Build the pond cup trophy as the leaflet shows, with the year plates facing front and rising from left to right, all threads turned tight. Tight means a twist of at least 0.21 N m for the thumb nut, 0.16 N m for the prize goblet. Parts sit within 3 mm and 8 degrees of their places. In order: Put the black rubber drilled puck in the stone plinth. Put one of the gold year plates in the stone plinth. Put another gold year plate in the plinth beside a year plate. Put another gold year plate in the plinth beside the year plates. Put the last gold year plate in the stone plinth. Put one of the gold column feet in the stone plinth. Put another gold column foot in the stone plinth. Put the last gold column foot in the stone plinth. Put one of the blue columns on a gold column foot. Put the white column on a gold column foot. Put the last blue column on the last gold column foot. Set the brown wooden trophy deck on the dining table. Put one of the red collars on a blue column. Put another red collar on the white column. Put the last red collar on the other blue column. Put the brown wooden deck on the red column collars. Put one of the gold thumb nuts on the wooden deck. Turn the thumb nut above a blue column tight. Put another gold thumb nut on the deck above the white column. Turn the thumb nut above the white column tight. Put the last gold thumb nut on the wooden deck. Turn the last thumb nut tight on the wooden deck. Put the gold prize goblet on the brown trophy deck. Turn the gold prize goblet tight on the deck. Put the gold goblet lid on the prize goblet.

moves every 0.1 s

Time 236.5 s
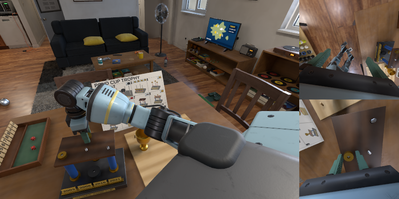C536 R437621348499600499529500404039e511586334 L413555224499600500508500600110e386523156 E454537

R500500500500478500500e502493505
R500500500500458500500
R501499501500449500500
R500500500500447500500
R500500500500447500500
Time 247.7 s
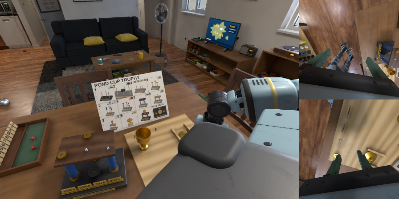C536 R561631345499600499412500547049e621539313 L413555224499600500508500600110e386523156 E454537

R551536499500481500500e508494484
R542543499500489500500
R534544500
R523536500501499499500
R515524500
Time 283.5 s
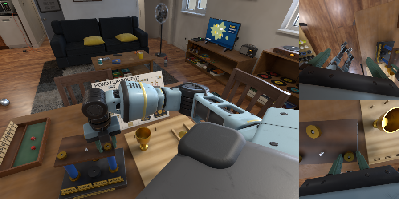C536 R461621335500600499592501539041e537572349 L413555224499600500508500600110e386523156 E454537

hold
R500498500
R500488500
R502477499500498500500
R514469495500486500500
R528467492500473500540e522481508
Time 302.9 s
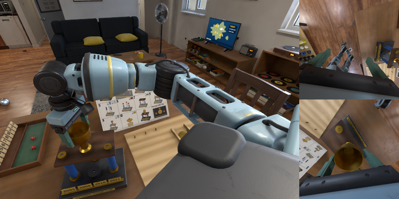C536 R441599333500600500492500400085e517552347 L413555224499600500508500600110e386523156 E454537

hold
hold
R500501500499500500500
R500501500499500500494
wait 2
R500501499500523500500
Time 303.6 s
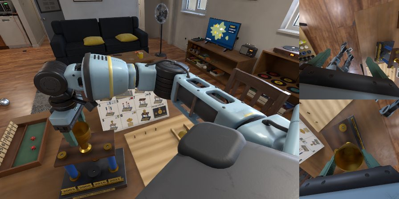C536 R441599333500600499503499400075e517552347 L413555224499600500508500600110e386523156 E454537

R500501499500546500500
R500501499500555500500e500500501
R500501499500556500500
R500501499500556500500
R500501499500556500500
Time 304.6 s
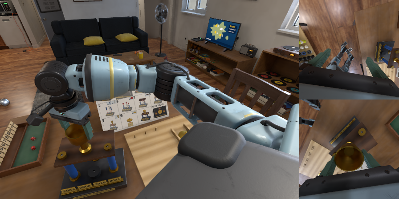C536 R441599333500600499408500538075e517554346 L413556224499600500508500600110e386523156 E454537

R499501499500556500500
R499501499500556500500
R499501499500556500500
R499501499500556500500e499500499
R499501499500556500500
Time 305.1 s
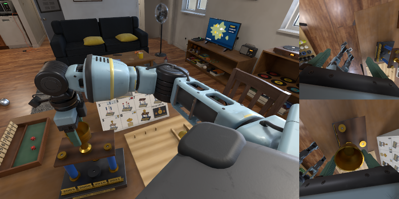C536 R441599333500600500486500599075e517555346 L413555224499600500508500600110e386523156 E454537

R499501499500556500500
R499501500500555500500
R499501500500555500500e498501500
R499501500500556500500
R499501500500556500500
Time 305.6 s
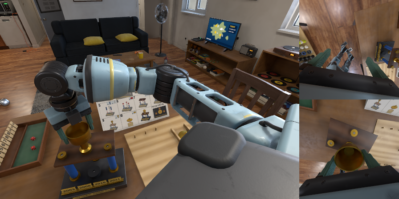C536 R441599333500600499578500563075e516556346 L413555224499600500508500600110e386523156 E454537

R499501500500556500500
R499501500500556500500e499502499
R499501500500556500500
R499501500500555500500
R500501500500555500500
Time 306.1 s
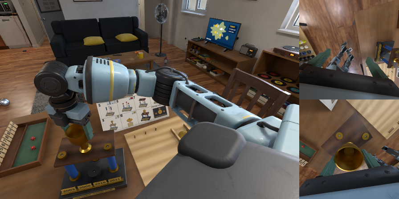C536 R441599333500600499594500465075e516558346 L413555224499600500508500600110e386523156 E454537

R500501500500556500500e499502500
R500501500500552500510
R500501500500533500500
hold
hold
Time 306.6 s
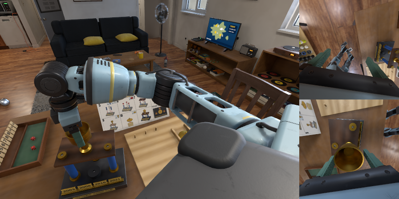C536 R441599333500600499548500413085e516559346 L413555224499600500508500600110e386523156 E454537

R500499500500496500500
R500499500500477500500
R500500500500456500500
R500500500500446500500e500494501
R500500501500445500500
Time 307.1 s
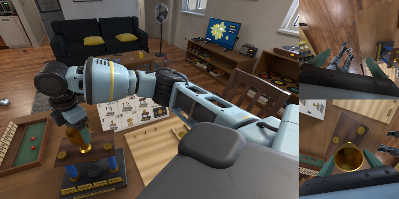C536 R441599332500600499587500450085e516558346 L413555224499600500508500600110e386523156 E454537

R500500501500445500500
R500501500500444500500
R500500500500444500500e500495501
R500500500500445500500
R500500500500445500500
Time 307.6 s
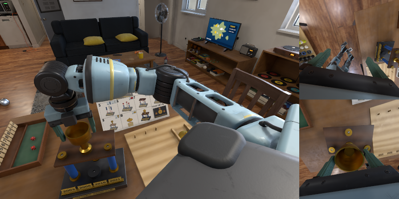C536 R441599333500600500587500549085e516556346 L413555224499600500508500600110e386523156 E454537

R500500500500444500500
R500500500500444500500e500495500
R500500500500445500500
R500500500500445500500
R500501500500444499500
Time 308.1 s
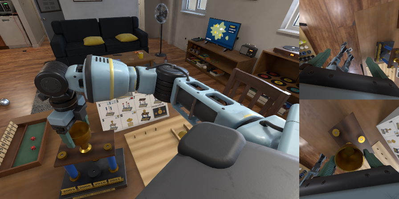C536 R441599333500600499503501600085e517555346 L413555224499600500508500600110e386523156 E454537

R500500500500444500500
R500499500500445500500e500495501
R500500500500445500500
R500500500500444500500
R500500500500444500500
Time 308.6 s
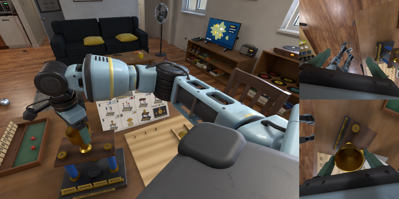C536 R441599333500600499415500553085e517554346 L413555224499600500508500600110e386523156 E454537

R500500500500445500500e500496500
R500500500500445500500
R500500500500445500500
R500500500500444500500
R500500500500444500500e500497500
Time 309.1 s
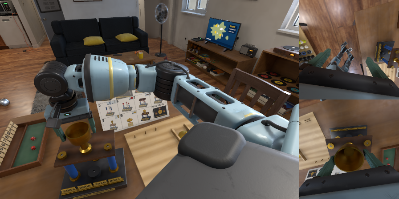C536 R441599333500600500411500454085e517553346 L413555224499600500508500600110e386523156 E454537

R500500500499444500500
R500500500499445500500
R500501500500445500500
R500500500500448501484e501497501
R500500499500467500500
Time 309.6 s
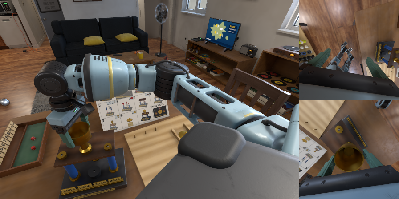C536 R441599333500600499492499400076e517552347 L413555224499600500508500600110e386523156 E454537

R500500500500488500500
hold
hold
hold
R500500500500524500500
R500500500500547500500
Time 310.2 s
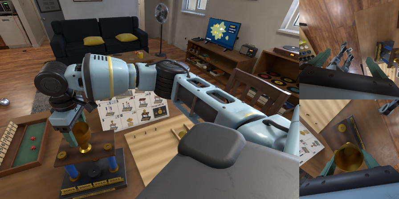C536 R441599333500600499490499401074e517552347 L413555224499600500508500600110e386523156 E454537

R500500499500555500500
R500500499500555500500e500499500
R500500499500555500500
R500500499500555500500
R500500499500555500500
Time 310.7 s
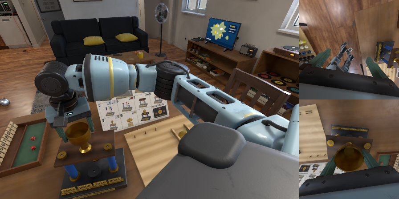C536 R441600333500600499414499449074e517553346 L413555224499600500508500600110e386523156 E454537

R500500499500556500500e499500500
R500500499500556500500
R499500499500555500500
R499500499500555500500
R499500499500556500500e499500499
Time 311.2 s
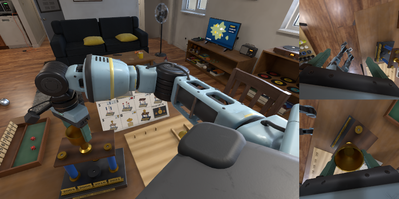C536 R441599333500600499412500547074e517554346 L413555224499600500508500600110e386523156 E454537

R499500499500556500500
R499500499500555500500
R499500499500555500500
R499500499500556500500e499500500
R499500499500556500500
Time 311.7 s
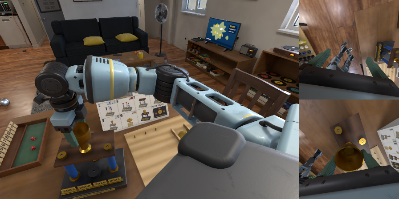C536 R441600333500600500496500600074e517555346 L413555224499600500508500600110e386523156 E454537

R499500500500555500500
R499500500500555500500
R499500500500556500500e498501499
R499500500500556500500
R499500500500555500500
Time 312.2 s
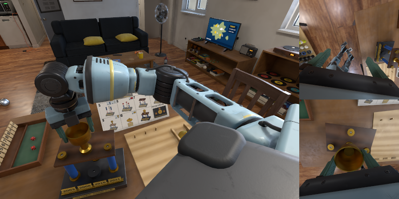C536 R441600333500600500584500554074e516556346 L413555224499600500508500600110e386523156 E454537

R499500500500555500500
R499500500500556500500e499501500
R499500500500556500500
R500500500500556500500
R500500500500555500500
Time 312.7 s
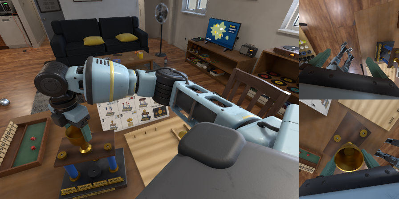C536 R441600333500600500584500446074e516558346 L413555224499600500508500600110e386523156 E454537

R500500500500551500512e499502499
R500500500500533500500
hold
R500500500
R500500500500496500500
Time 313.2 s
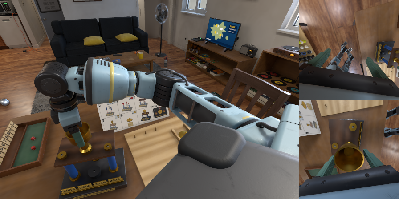C536 R441600333500600499549500413086e516559346 L413555224499600500508500600110e386523156 E454537

R500500500500477500500
R500500500500456500500
R500499500500445500500
R500500500500443500500e501494501
R500500500500443500500
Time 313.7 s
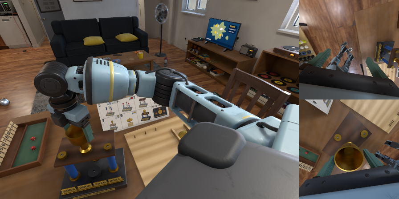C536 R441600333500600500595500470086e516558346 L413555224499600500508500600110e386523156 E454537

R500500500500444500500
R500500500500444500500
R500500500500443500500e500495501
R500500500500443500500
R500500500500443499500
